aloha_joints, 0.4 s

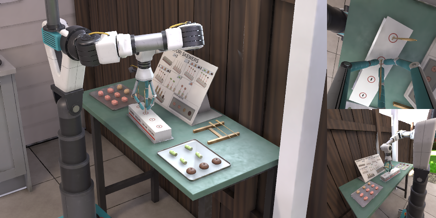R joints 100 39 -118 122 -95 67 -82, 352 -96 89, 0 0 -100, 96 -27 0, 14, tips 0 -14 200, 12 6 199, -11 6 199. Torso joints 472. Base. Camera -902 -1849 1156, 55 71 -45, 79 -62 -1
[1.751, 0.673, -2.068, 2.122, -1.661, 1.174, -1.434, 0.08, 0.000, -0.014, 0.200, 0.012, 0.006, 0.199, -0.011, 0.006, 0.199, 0.472, 0.000, 0.000, 0.000]

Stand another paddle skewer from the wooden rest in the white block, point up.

[1.883, 0.719, -1.983, 2.158, -1.487, 1.283, -1.478, 0.09, 0.000, -0.014, 0.200, 0.012, 0.007, 0.200, -0.012, 0.007, 0.200, 0.471, 0.000, 0.000, 0.000]
